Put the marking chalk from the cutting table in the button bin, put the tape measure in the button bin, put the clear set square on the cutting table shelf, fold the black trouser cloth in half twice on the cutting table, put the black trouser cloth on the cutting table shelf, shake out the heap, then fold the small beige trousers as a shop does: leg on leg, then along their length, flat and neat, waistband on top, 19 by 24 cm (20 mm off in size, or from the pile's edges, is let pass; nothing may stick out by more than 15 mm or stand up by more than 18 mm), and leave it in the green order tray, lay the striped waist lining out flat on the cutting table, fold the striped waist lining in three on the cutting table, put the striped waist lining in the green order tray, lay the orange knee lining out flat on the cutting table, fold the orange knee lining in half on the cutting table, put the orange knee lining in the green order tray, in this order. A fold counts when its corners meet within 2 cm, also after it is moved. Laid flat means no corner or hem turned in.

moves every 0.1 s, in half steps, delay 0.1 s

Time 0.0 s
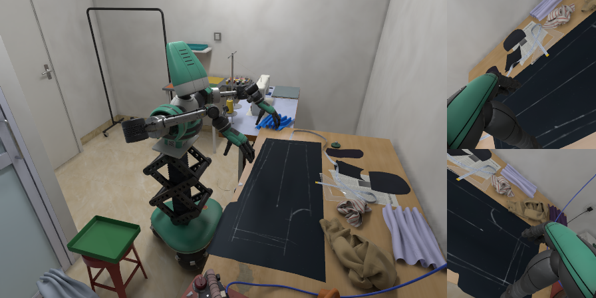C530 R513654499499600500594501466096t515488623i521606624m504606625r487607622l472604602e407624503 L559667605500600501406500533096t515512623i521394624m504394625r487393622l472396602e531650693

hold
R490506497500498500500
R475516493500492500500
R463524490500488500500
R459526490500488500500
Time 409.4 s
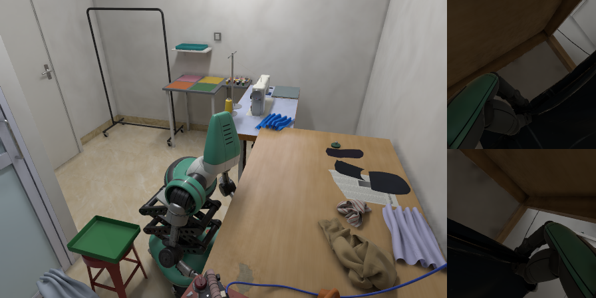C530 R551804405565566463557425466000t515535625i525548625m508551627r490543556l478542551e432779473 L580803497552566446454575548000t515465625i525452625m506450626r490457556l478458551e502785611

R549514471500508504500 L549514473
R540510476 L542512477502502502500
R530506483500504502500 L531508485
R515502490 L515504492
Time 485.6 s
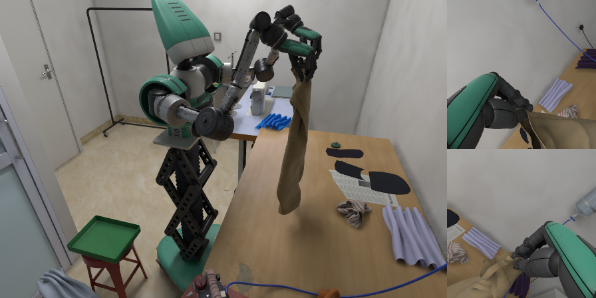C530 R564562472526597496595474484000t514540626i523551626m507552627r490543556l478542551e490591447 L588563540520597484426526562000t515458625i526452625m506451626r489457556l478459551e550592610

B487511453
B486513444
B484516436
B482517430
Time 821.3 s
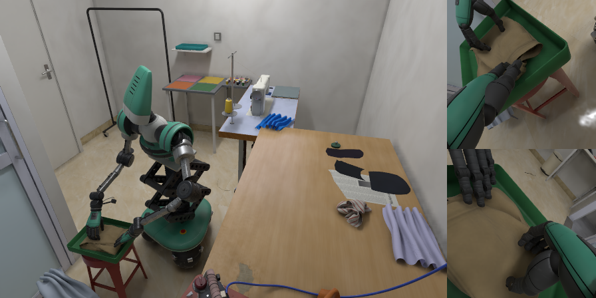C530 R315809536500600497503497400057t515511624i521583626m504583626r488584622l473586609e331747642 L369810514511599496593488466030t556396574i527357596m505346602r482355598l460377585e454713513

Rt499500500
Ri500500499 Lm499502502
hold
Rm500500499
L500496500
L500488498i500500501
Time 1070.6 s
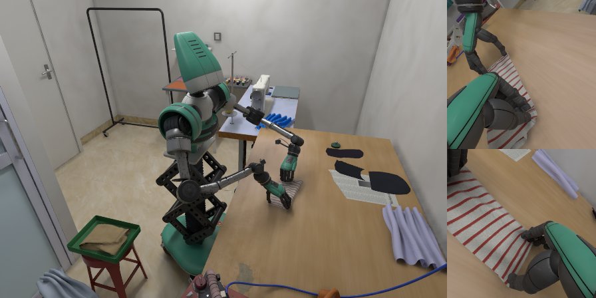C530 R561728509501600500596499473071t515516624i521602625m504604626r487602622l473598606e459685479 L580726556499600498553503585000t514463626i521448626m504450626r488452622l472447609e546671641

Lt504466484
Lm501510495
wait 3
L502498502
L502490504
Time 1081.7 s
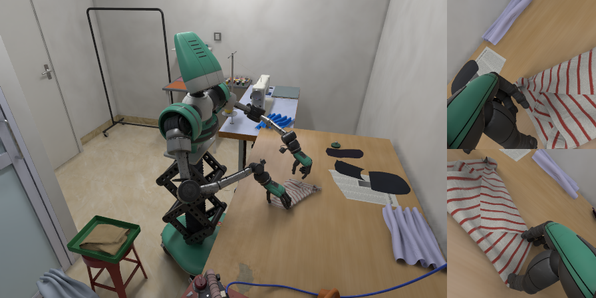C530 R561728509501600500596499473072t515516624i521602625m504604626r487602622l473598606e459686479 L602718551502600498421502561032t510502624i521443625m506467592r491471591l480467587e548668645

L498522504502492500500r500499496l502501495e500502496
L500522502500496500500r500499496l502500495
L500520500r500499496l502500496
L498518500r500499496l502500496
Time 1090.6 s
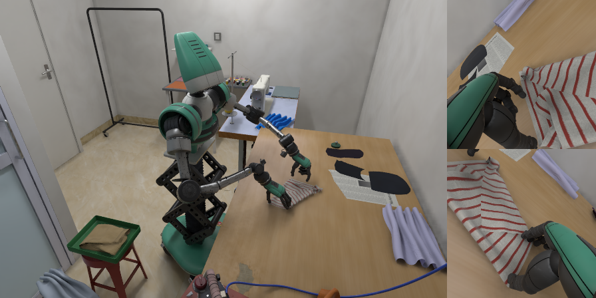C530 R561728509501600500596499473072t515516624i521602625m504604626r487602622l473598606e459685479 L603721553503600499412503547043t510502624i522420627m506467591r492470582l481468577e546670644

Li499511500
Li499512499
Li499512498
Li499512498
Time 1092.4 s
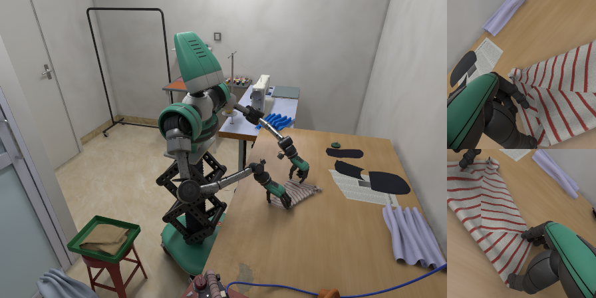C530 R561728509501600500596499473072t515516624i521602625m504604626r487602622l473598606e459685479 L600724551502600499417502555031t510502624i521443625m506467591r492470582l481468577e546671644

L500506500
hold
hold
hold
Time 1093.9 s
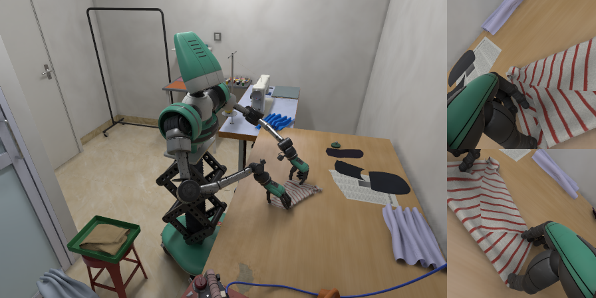C530 R561728509501600500596499473072t515516624i521602625m504604626r487602622l473598606e459685479 L600727551502600499416502554032t510502624i521443625m506467591r492470582l481468577e546671643

hold
hold
hold
Li500493500
Li499493500
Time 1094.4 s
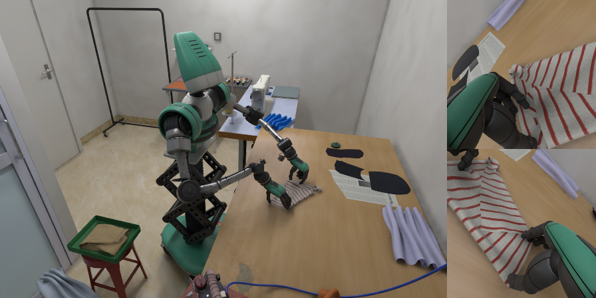C530 R561728509501600500596499473072t515516624i521602625m504604626r487602622l473598606e459685479 L600727551502600499413502550031t510502624i521444625m506467591r492470582l481468577e546671643

Li499493500
Li500490501
Li500489501
Li500489501
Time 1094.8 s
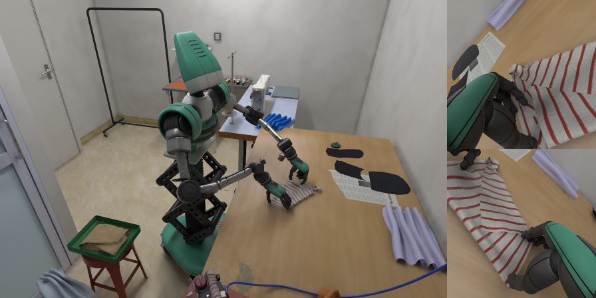C530 R561728509501600500596499473072t515516624i521602625m504604626r487602622l473598606e459685479 L600727551502600499413502550035t510501624i520435625m506467591r492470582l481468577e546671643

Li500488501
Li501488501
Li501488500
hold
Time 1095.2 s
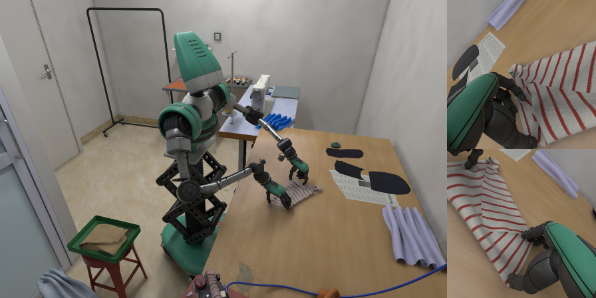C530 R561728509501600500596499473072t515516624i521602625m504604626r487602622l473598606e459685479 L600727551502600499413502550040t510501624i521425626m506467591r492470582l481468577e546671643

hold
hold
hold
L502502502500494500500
L505504506500486500500
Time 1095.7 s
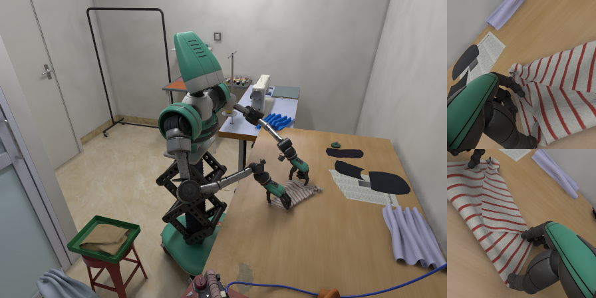C530 R561728509501600500596499473072t515516624i521602625m504604626r487602622l473598606e459685479 L600727551502600499413502550044t510501624i521418625m506467591r492470582l481468577e546671643

L505504506502484500500
L503504506502484500500
L503504506
L502504504500496500500
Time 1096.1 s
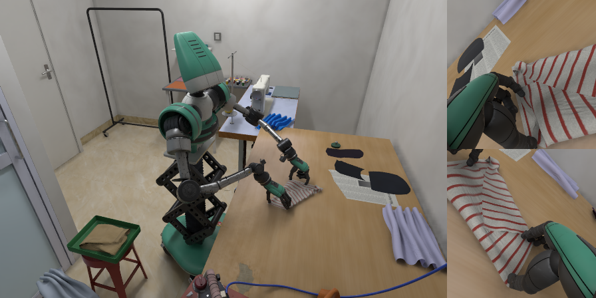C530 R561728509501600500596499473072t515516624i521602625m504604626r487602622l473598606e459685479 L601727552502600500409502541044t510501624i521418625m506467591r492470582l481468577e545672642

hold
hold
Li500492500
Li499492501
hold
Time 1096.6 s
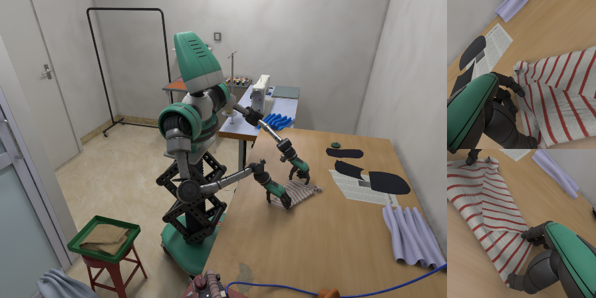C530 R561728509501600500596499473072t515516624i521602625m504604626r487602622l473598606e459685479 L601727552502600499408502539045t510502624i522417625m506467591r492470582l481468577e545672642

Li499494500
L500504502i500493500
Li500493500
Li500494500
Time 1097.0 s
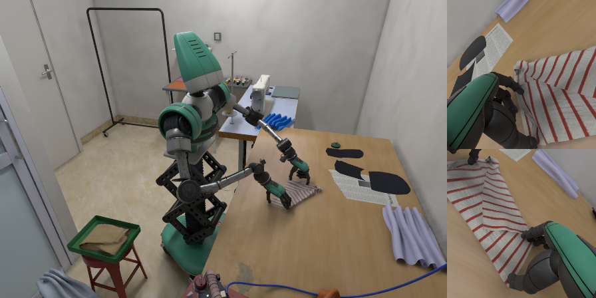C530 R561728509501600500596499473072t515516624i521602625m504604626r487602622l473598606e459685479 L601727552502600499408502539048t510501624i521409626m506467591r492470582l481468577e545672642

Li500494499
Li500494499
hold
hold
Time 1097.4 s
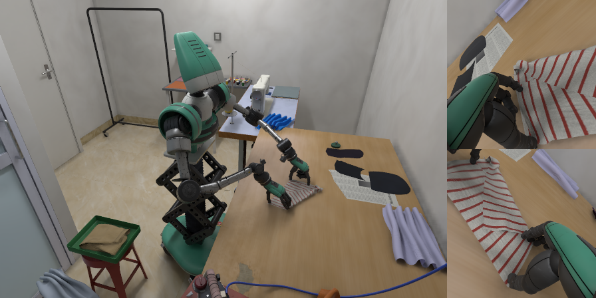C530 R561728509501600500596499473072t515516624i521602625m504604626r487602622l473598606e459685479 L601727552502600499408502539052t510501624i521402626m506467591r492470582l481468577e545672642

hold
hold
L502502504500504500500
L502502504500508500500
L503502506500510500500
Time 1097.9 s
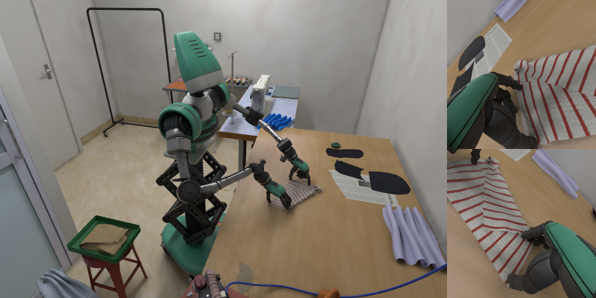C530 R561728509501600500596499473072t515516624i521602625m504604626r487602622l473598606e459685479 L601727553501600499409501541053t511502624i521400625m506467591r492470582l481468577e545672642

L503502506500510500500
hold
L502502502
hold
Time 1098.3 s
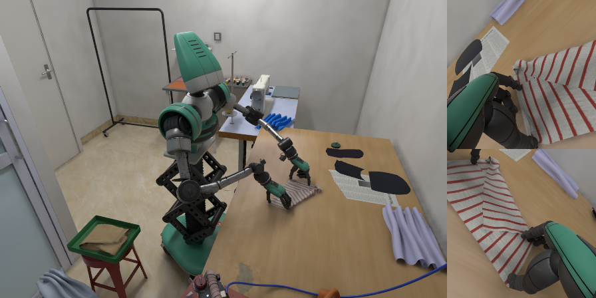C530 R561728509501600500596499473072t515516624i521602625m504604626r487602622l473598606e459685479 L601727553501600499411501545053t511502624i521400625m506467591r492470582l481468577e545672643

hold
L500488500
L500472500
L502462500
L502466500
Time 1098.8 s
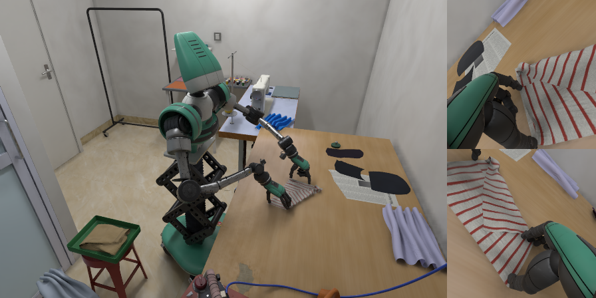C530 R561728509501600500596499473072t515516624i521602625m504604626r487602622l473598606e459685479 L601723553501600499411501545053t511502624i521400625m506467591r492470582l481468577e546671644

L500478500
L500492500
hold
hold
L502498498500508498500t504496501i500503500m499486521r498490520l499492515
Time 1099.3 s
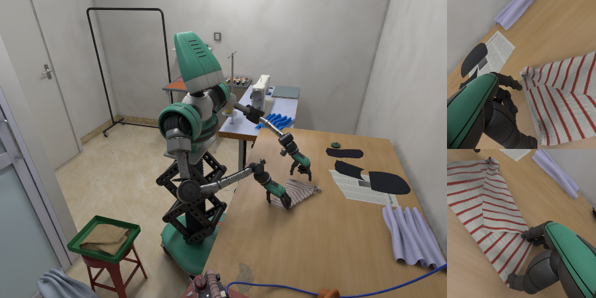C530 R561728509501600500596499473072t515516624i521602625m504604626r487602622l473598606e459685479 L602719554501600499411501545053t511502624i521400625m506467591r492470582l481468577e547670644

L505494493500518498500t504490501i500509500m498466534r496462540l491462532
L511492491500526500500t504487500i500512500
L513490489500532500500t502489500i500512500r498473518
L513488487498536498500t501490500i500512500
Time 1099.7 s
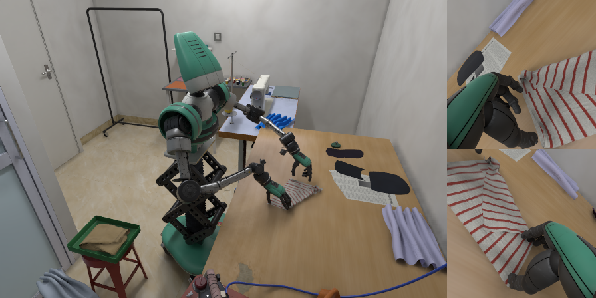C530 R561728509501600500596499473072t515516624i521602625m504604626r487602622l473598606e459685479 L603719552501600499417502555054t514493625i521409625m504439623r488441619l472440608e547668644

L513488487498536498500t500489500i500512500
L513488489498536500500t500489500i500512500
L513488487500536500500i500512500
L515488486500536498500t500495500i500505500
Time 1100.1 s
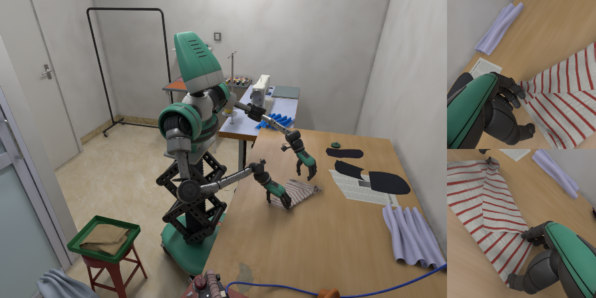C530 R561728509501600500596499473072t515516624i521602625m504604626r487602622l473598606e459685479 L605716549502600498434503575037t515481624i521423625m504433625r488433622l472430609e549666643

L515488486498536498500t500496500i500505500
L513492489500536496500t500494499i500503499m500502499e510486483
L513494487499536492500t500498500i500503500m501500500
L513496487501534488500t500495499i500503500m500501500
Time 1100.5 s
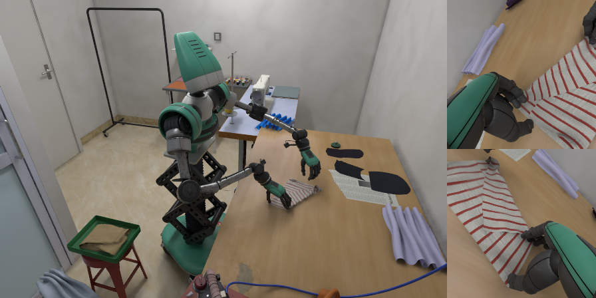C530 R561728509501600500596499473072t515516624i521602625m504604626r487602622l473598606e459685479 L608714547502600497453503588029t515475624i521430625m504433625r488433622l472430609e551663639

L511498487501534486500t500501500i500501500m500499500
L511500489501534486500
L511502487501534486500i500499500m500499500
L513500487501534486500
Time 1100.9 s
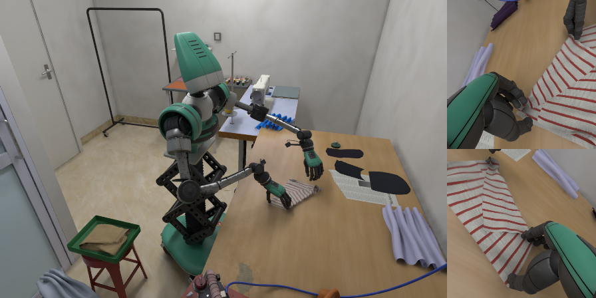C530 R561728509501600500596499473072t515516624i521602625m504604626r487602622l473598606e459686479 L611714544511599496481506598024t515473624i521434625m504433625r488433622l472430609e552662635

L511500487503534486500
L511500489503534486500
L513500489501534486500
L511502487501532486500
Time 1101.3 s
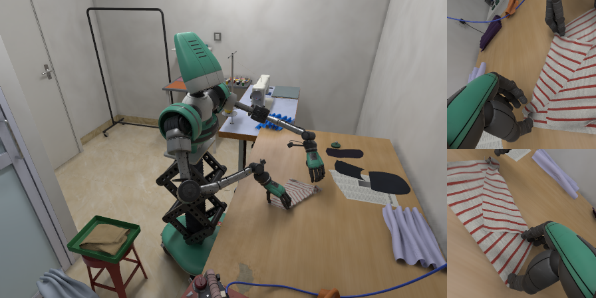C530 R561728509501600500596499473072t515516624i521602625m504604626r487602622l473598606e459686479 L614714541520598493507506600026t515474624i521433625m504433625r488433622l472430609e552662628

L511504487502532484500
L511508487502530480500
L510510485502528478500
L509512489502522480500
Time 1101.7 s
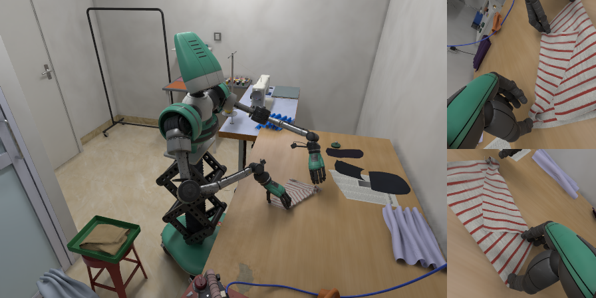C530 R561728509501600500596499473072t515516624i521602625m504604626r487602622l473598606e459686479 L617714538529595488531503595026t515474624i521433625m504433625r488433622l472430609e552661621

L507508491503516486500
L504504496501508492500
hold
hold
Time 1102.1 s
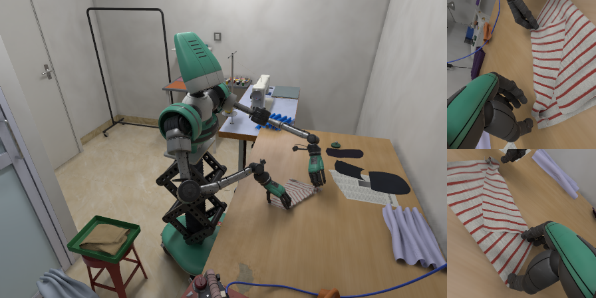C530 R561728509501600500596499473072t515516624i521602625m504604626r487602622l473598606e459686479 L618716535537591484542498591026t515474624i521433625m504433625r488433622l472430609e551660617

hold
hold
L502506502
L504512502500500498500
L506518501500502498500
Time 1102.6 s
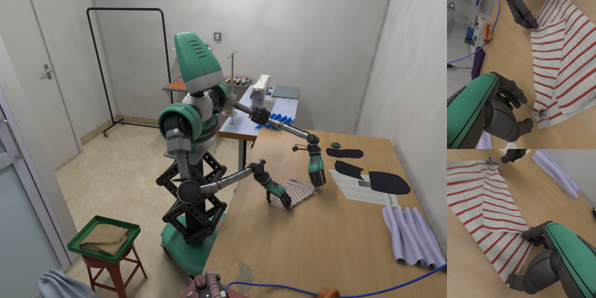C530 R561728509501600500596499473072t515516624i521602625m504604626r487602622l473598606e459686479 L619716536538591484542498591026t515474624i521433625m504433625r488433622l472430609e551660617

L506520501500502498500
L504524500500502498500
L500524500
L500520500
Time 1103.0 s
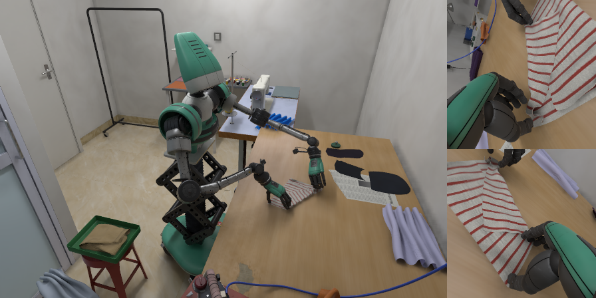C530 R561728509501600500596499473072t515516624i521602625m504604626r487602622l473598606e459686479 L620721536539591484543498590026t515474624i521433625m504433625r488433622l472430609e550661614

L500514500
L500508500
hold
hold
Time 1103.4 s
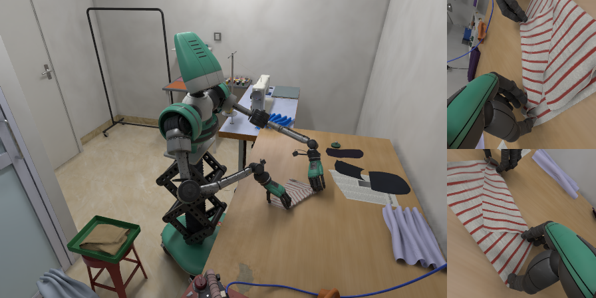C530 R561728509501600500596499473072t515516624i521602625m504604626r487602622l473598606e459686479 L620724536539591484543498590026t515474624i521433625m504433625r488433622l472430609e549662612

hold
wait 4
Lt500496500i500504500m500505500r500505500l500505500
hold
Li500505500m500505500r500505500l500505500
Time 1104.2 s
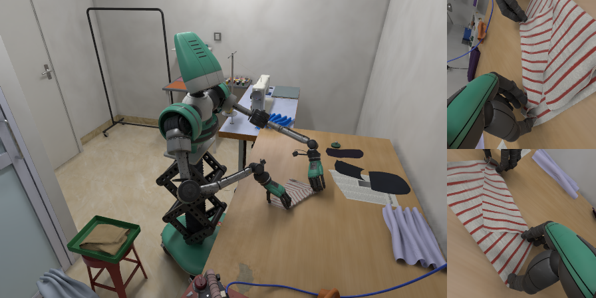C530 R561728509501600500596499473072t515516624i521602625m504604626r487602622l473598606e459686479 L620724536539591484543498590025t515473624i521433625m504433625r488433622l472431609e549662612

Lt500497500i500505500m500505500r500505500l500506500
Lt500497500i500505500m500505500r500505500l500506500
Li500505500m500505500r500505500l501506500
Lt500497500i500505500m500505500r500505500l501506500
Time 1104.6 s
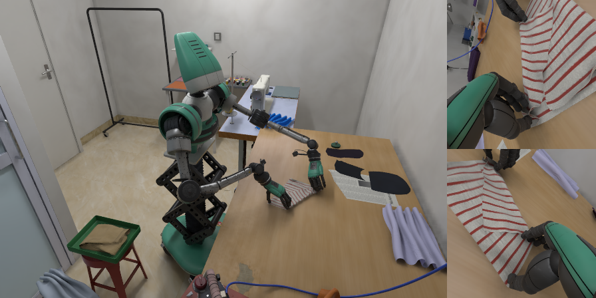C530 R561728509501600500596499473072t515516624i521602625m504604626r487602622l473598606e459686479 L620724536539591484543498590012t515468624i521440625m504441625r488441622l472439609e549662612

Lt500497500i500505500m500505500r500505500l500506500
Lt500496500i500505500m500505500r500505500l500506500
Lt500496500i500506500m500505500r500506500l500506500
Lt500496501i500506500m500505500r500506500l500506500
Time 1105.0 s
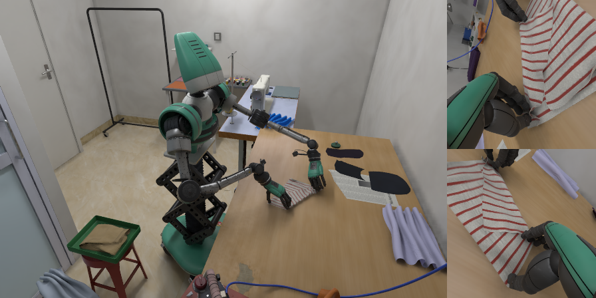C530 R561728509501600500596499473072t515516624i521602625m504604626r487602622l473598606e459686479 L620724536539591484543498590003t515465624i521446626m504447625r487447622l472446610e549662612

Lt500496501i500506499m500505500r500505500
Lt500495500i500505498m500504500
Lt500492500
Lt500491499
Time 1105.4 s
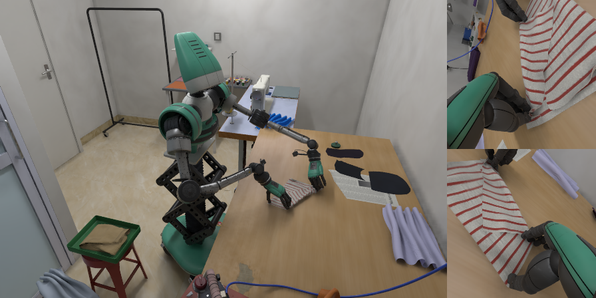C530 R561728509501600500596499473072t515516624i521602625m504604626r487602622l473598606e459686479 L620724536539591484543498590000t515462625i521449626m504453626r487453622l472451610e549662612

Lt500491499
Lt501490496m500503498
Lt502477492i498513495m501506497
Lt503468486i498518493m501508496
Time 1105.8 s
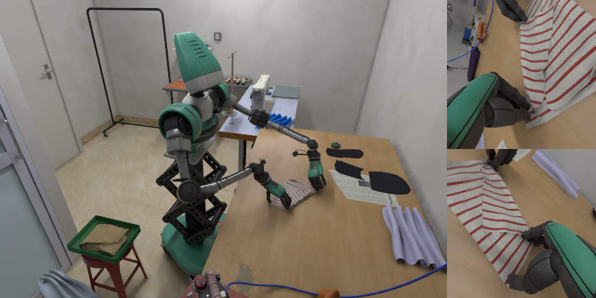C530 R561728509501600500596499473072t515516624i521602625m504604626r487602622l473598606e459686479 L620724536539591484543498590000t515460626i522448626m504453626r487453622l472452609e549662612

Lt504467485i498519492m501508496
hold
Lt505467485
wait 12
L498490504502500502500
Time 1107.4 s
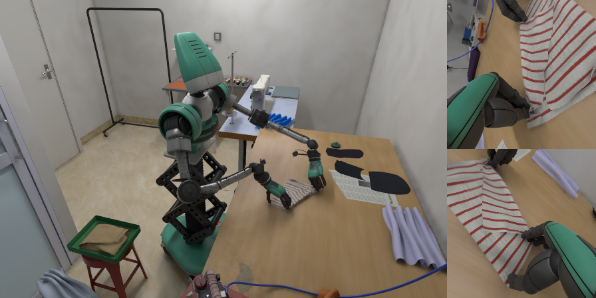C530 R561728509501600500596499473072t515516624i521602625m504604626r487602622l473598606e459686479 L620724536539591484543497590000t514457625i521448626m504454625r487453622l472452609e549662612

L495482507503500506500
L495480507503500506500
L495480507501500506500
L495480507501500506500
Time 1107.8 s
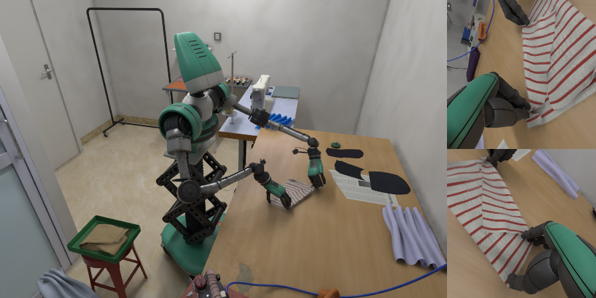C530 R561728509501600500596499473072t515516624i521602625m504604626r487602622l473598606e459686479 L619722537537592485543497590000t514457625i521448626m504454625r487453622l472452609e550661614

L495480507503500506500
hold
L498496500
hold
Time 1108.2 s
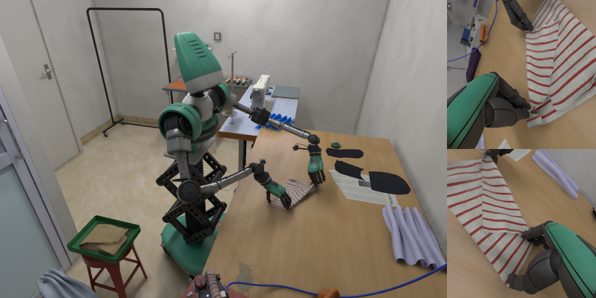C530 R561728509501600500596499473072t515516624i521602625m504604626r487602622l473598606e459686479 L618718538533593486544498590000t514457625i521448626m504454625r487453622l472452609e551660616

L500500500
L500498500500500502500
L494494501500502504500
L486490503503502508500
L481486508505504512500
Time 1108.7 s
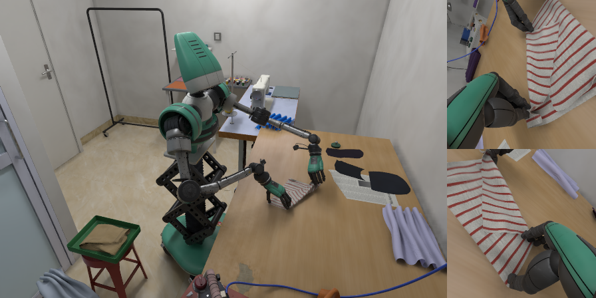C530 R561728509501600500596499473072t515516624i521602625m504604626r487602622l473598606e459686479 L617717538532594486544498590000t514457625i521448626m504454625r487453622l472452609e551660615

L475482511508508515500
L471482509508508517500
L469486509508508517500e506484499
L469494511508508515500
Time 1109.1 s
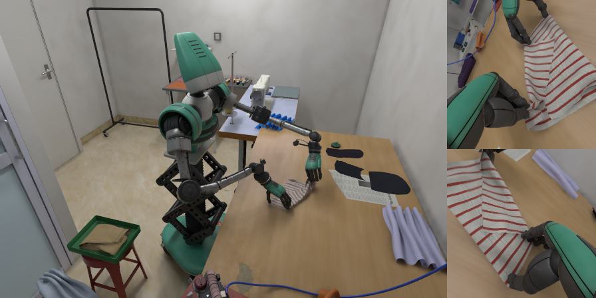C530 R561728509501600500596499473072t515516624i521602625m504604626r487602622l473598606e459686479 L612714540522597490548498588000t514457625i521448626m504454625r487453622l472452609e552658616

L467500514507506513500
L465504512505506514500
L467504512505506514500
L473504509503506510500
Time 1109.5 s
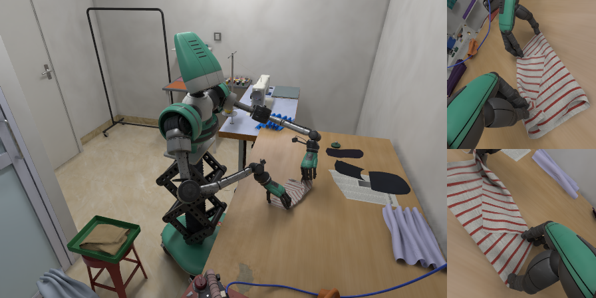C530 R561728509501600500596499473072t515516624i521602625m504604626r487602622l473598606e459686479 L604714543512599494553499585000t514457625i521448626m504454626r487453622l472452609e552658618

L481504506503504508500
L490502503
hold
hold
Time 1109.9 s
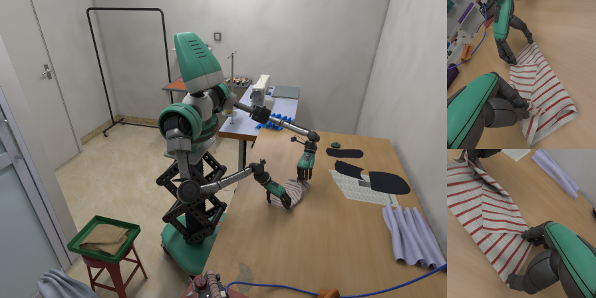C530 R561728509501600500596499473072t515516624i521602625m504604626r487602622l473598606e459686479 L600715544506600496555500583000t514457625i521448626m504454626r487453622l472452609e552659619

hold
R500494500500500498500t500497500i500497500m500495500r500496500l500495502
R500484500500500496500i500491500m500490500r500490500l500490503
R500470500497500492500i500491500m500489500r500489500l500489503
R505464506497498492500m500489500r500489500l499495501
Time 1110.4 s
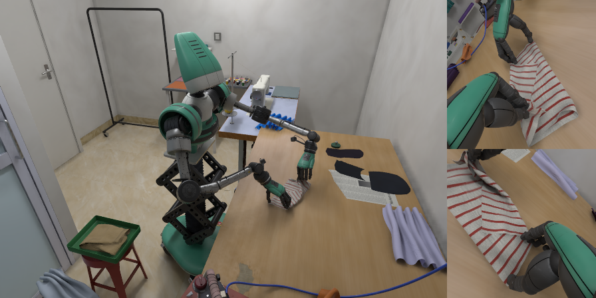C530 R561727509502600500596498473069t515514624i520598627m504599626r488598622l473591608e459685479 L600715544506600496555500583000t514457625i521448626m504454626r487453622l472452609e552659619

R516474514499492492500i501493499m500488500r500489500l499500499
R527484523499488492500i500491500m500488500r500490500l499503498
R531490527499486490500i500490500m500495500r500496500l499503498 L500500502
R531490529499484490500i500496500m500496500r500497500l499503498
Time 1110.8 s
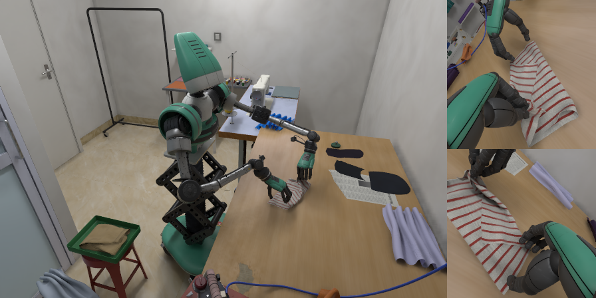C530 R564721511508600499597492478058t515513624i521587626m504584626r488583622l473582611e460685479 L600715544506600496555500583000t514457625i521448626m504454626r487453622l472452609e552659619

R531492529497484490500i500497500l499503498
R531492527497486490500t501509499i500497499m500496499l499501498
R531498527499486492500t500501500i500498500m500499500l499506498
R531506529501484494500t500499500l500496499
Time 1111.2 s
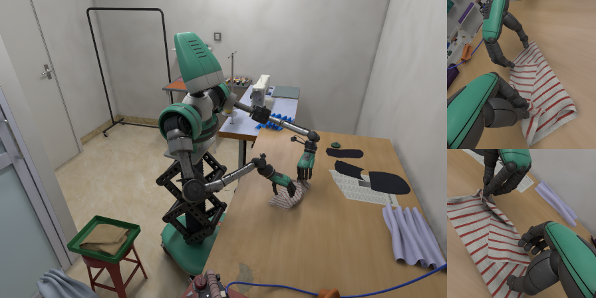C530 R571719517515599498598485489051t515514624i521581626m504580625r488581622l473583611e465686481 L600715545506600496555500583000t514457625i521448626m504454626r487453622l472452609e552659619

R531510529501484494500l500499499
R529510527499486494500l500499500
R522508522499490494500l500502499
R516504516500492496500l500501500
